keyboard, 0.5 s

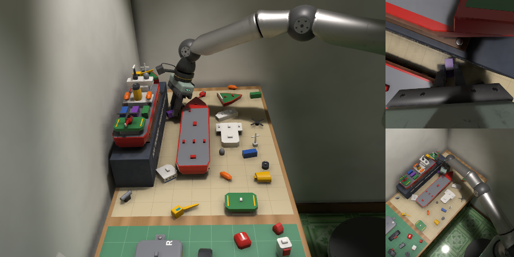R -102 616 1049, -31 94 -14, -41 0 91, 18. Camera 649, -3 55 83, 100 6 0

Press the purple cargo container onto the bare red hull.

> d20 r64 s59 i2 q18 l2 x5
